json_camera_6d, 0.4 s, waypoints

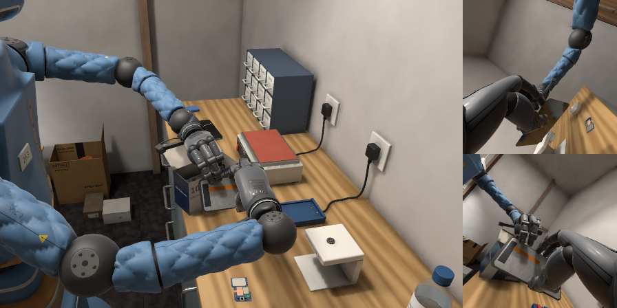R 14 81 831, -19 25 95, -7 -97 24, 55, tips 16 12 124, 27 80 125, 6 85 125, -15 77 121. L -42 57 843, 48 85 -21, -8 28 96, 19, tips 17 -29 123, 25 -65 124, 6 -65 124, -13 -40 67. Camera 1438, 3 -86 -51
{"right": {"position": [0.014, 0.081, 0.831], "rotation": [-0.979, 0.020, -0.205, -0.070, -0.968, 0.239], "gripper": 0.055, "thumb": [0.016, 0.012, 0.124], "index": [0.027, 0.080, 0.125], "middle": [0.006, 0.085, 0.125], "ring": [-0.015, 0.077, 0.121]}, "left": {"position": [-0.042, 0.057, 0.843], "rotation": [-0.872, 0.445, -0.204, -0.079, 0.284, 0.956], "gripper": 0.019, "thumb": [0.017, -0.029, 0.123], "index": [0.025, -0.065, 0.124], "middle": [0.006, -0.065, 0.124], "ring": [-0.013, -0.040, 0.067]}}

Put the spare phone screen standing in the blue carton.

{"right": {"position": [0.015, 0.082, 0.831], "rotation": [-0.980, 0.016, -0.197, -0.065, -0.968, 0.242], "gripper": 0.040, "thumb": [0.017, 0.025, 0.123], "index": [0.026, 0.073, 0.124], "middle": [0.006, 0.081, 0.125], "ring": [-0.016, 0.077, 0.121]}, "left": {"position": [-0.043, 0.057, 0.843], "rotation": [-0.874, 0.446, -0.193, -0.070, 0.278, 0.958], "gripper": 0.009, "thumb": [0.017, -0.035, 0.124], "index": [0.025, -0.059, 0.124], "middle": [0.006, -0.059, 0.124], "ring": [-0.013, -0.040, 0.067]}}
